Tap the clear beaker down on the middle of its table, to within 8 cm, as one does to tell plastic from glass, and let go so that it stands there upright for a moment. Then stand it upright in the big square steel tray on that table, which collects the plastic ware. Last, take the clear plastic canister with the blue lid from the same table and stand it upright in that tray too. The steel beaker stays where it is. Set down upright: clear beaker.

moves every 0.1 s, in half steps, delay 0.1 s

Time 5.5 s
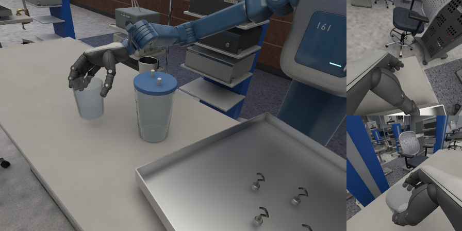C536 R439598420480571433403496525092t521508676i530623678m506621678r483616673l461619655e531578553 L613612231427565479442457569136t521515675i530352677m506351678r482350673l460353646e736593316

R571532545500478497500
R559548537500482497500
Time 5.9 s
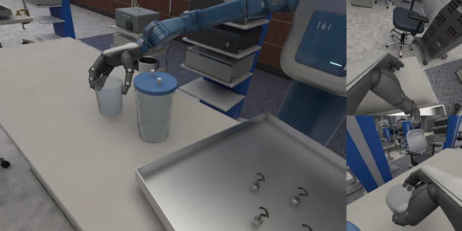C536 R453603429489571431401496512092t521508677i530623678m506621678r483616673l461619655e537567570 L614612231427565479442457569136t521515675i530352677m506351678r482350673l460353646e736593316

R513548509501496498500
R507532505
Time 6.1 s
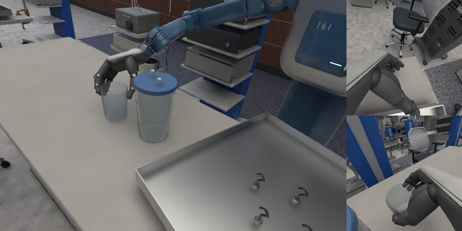C536 R456609430491571430400496509092t521508677i530623678m506621678r483616673l461619655e540568572 L614612231427565479442457569136t521515675i530352677m506351678r482350673l460353646e736593316

R503512502
hold
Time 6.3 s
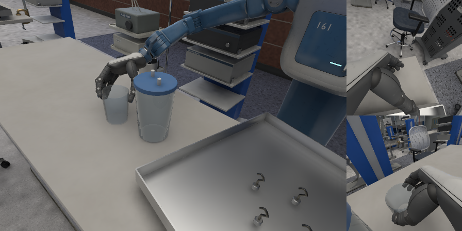C536 R457612431492571430400496508092t523508677i530623678m506621678r483616673l461619655e541569573 L613612231427565479442457569136t521515675i530352677m506351678r482350673l460353646e736593316

R503510502
Rt497517499m500495499
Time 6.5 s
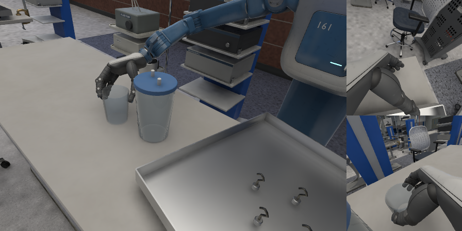C536 R457612431491571430400496508092t524508677i531623678m506621678r483616673l461619655e541569573 L614612231427565479442457569136t521515675i530352677m506351678r482350673l460353646e736593316

R502498501500500500500
hold
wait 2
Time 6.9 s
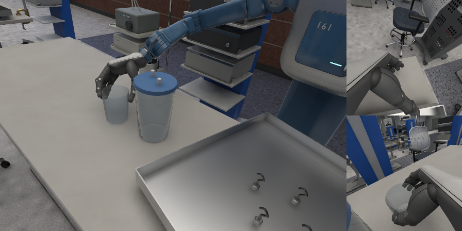C536 R457612431492571430400496508092t522509676i530623678m506621678r483616673l461619655e541569573 L614612231427565479442457569136t521515675i530352677m506351678r482350673l460353646e736593316

hold
R502498501
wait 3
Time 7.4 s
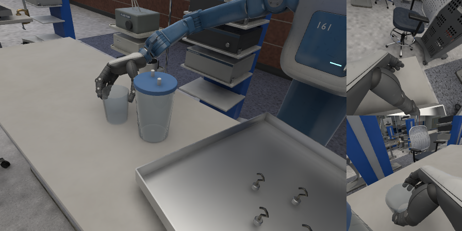C536 R457612431492571430400496508094t522507676i530624678m506622678r483616673l461619655e540569573 L614612231427565479442457569136t521515675i530352677m506351678r482350673l460353646e736593316

Rt499512500i499492500m501496500
Rt500504500i500497500m500498500
Rt500499500i500501500m500501500
Rr500501500l500501500
Ri500501500m500501500r500502500l500502500
Rt500499500i500501500m500501500l500502500
Rt500497500i500503500m500503500r500504500l500503500
Rt499494500i500506500m500507500r500509500l501505500
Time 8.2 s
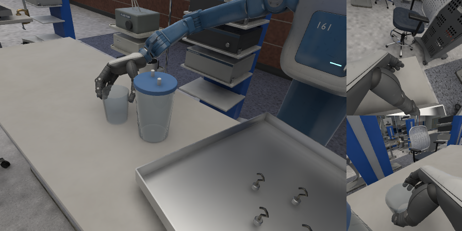C536 R457612431492571430400496508096t522506676i530625678m506623678r483618673l461621655e541569573 L614612231427565479442457569136t521515675i530352677m506351678r482350673l460353646e736593316

Rt499493500i500508500m500510500r500515500l501510498
Rt500492500i499509500m500511500r500516500l500511497
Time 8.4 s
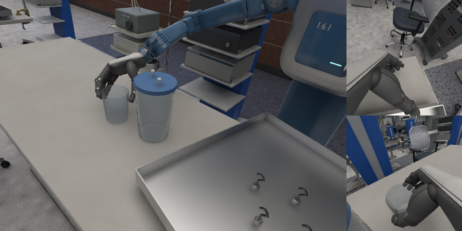C536 R457612431492571430400496508102t522504676i530628678m506626678r483621673l461624655e541569573 L614612231427565479442457569136t521515675i530352677m506351678r482350673l460353646e736593316

Rt500492500i499508500m500510500r500513500l499513495
Rt500495500m500506500
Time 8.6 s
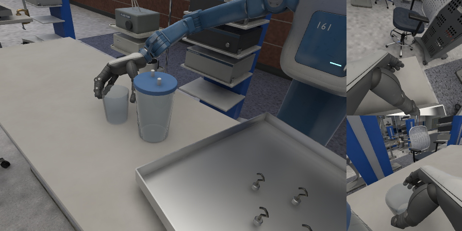C536 R457612431492571430400496508117t521497676i530636678m506635678r482635673l461632653e541569573 L614612231427565479442457569136t521515675i530352677m506351678r482350673l460353646e736593316

hold
hold
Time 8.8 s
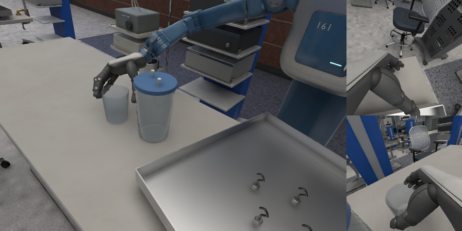C536 R457612431492571430400496508123t521494676i530639678m506638678r482639673l461637651e541569573 L614612231427565479442457569136t521515675i530352677m506351678r482350673l460353646e736593316

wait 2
Rt500505500i500495500m500497500r500497500l500497502
Rt500507500i500494500m500495500r500495500l500496502
Rt500507500i500494500m500495500
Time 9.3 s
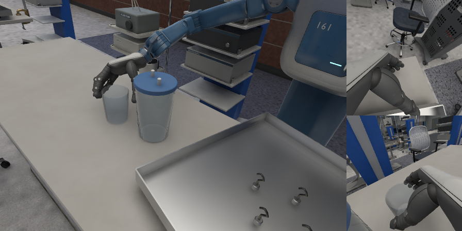C536 R457612431492571430400496508122t521495676i530638678m506638678r482639673l460638650e541569573 L614612231427565479442457569136t521515675i530352677m506351678r482350673l460353646e736593316

Rt500506500i500494500m500495500r500495500l500499500
Rt500506500i500494500m500495500r500495500l500497501
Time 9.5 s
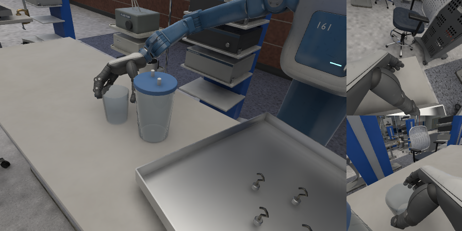C536 R457612431492571430400496508112t521500676i529633678m506634678r482635673l460635652e541569573 L614612231427565479442457569136t521515675i530352677m506351678r482350673l460353646e736593316

Rt500506500i500494500m500495500r500495500l500498501
Rt500506500i500494500m500495500r500495500l500497501
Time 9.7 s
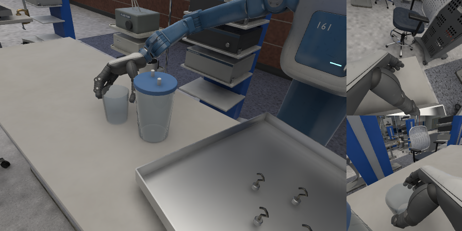C536 R457612431492571430400496508103t521505676i529628678m506631678r483631673l460634652e541569573 L614612231427565479442457569136t521515675i530352677m506351678r482350673l460353646e736593316

Rt500506500i500494500m500495500r500495500l501495502
Rt500501500i500499500m500495500r500495500l500499501
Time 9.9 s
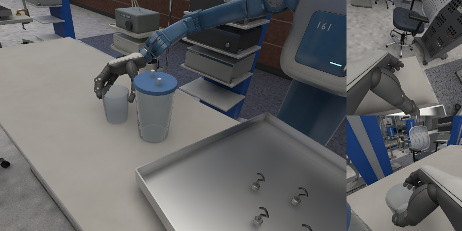C536 R457612431492571430400496508098t521507676i529625678m506628678r483628673l461631653e541569573 L614612231427565479442457569136t521515675i530352677m506351678r482350673l460353646e736593316

Rm500495500r500495500l500497501
Rm500495500r500495500l500496501
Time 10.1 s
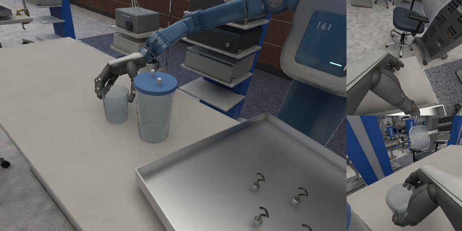C536 R457612431492571430400496508096t521508676i529625678m506624678r483625673l461630654e541569573 L614612231427565479442457569136t521515675i530352677m506351678r482350673l460353646e736593316

Rm500495500r500495500l500495501
Rt500504501i500498501m499500500r500496500l499498499
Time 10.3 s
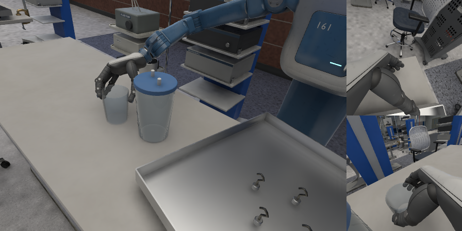C536 R457612431492571430400496508095t521507676i529625678m506622678r483622673l462623656e541569573 L614612231427565479442457569136t521515675i530352677m506351678r482350673l460353646e736593316

Rt500511501i500495501m500499500l499500499
Rt500517500i500492500m500498499
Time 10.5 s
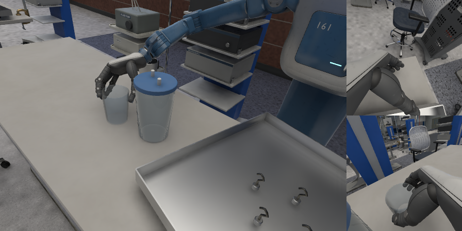C536 R457612431492571430400496508095t521507676i529625678m506621678r483620673l462621657e541569573 L614612231427565479442457569136t521515675i530352677m506351678r482350673l460353646e736593316

Rt500517500i500491500m501496500
R501492498
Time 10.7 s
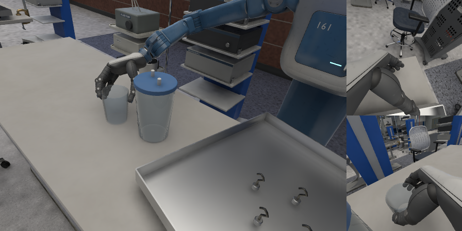C536 R457612431492571430400496508093t521510677i529625678m506623678r483619673l461621655e541569573 L614612231427565479442457569136t521515675i530352677m506351678r482350673l460353646e736593316

R499484492t501514499i500490500m500495499
R493472475
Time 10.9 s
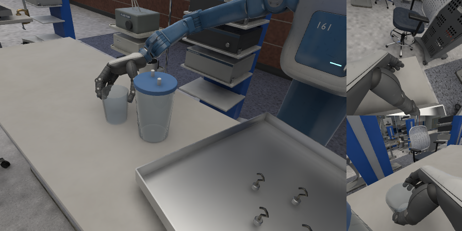C536 R457611430492571430400496508092t521510677i530625678m506623678r483619673l461621655e540569572 L614612231427565479442457569136t521515675i530352677m506351678r482350673l460353646e736593316

R487460456
R484452437
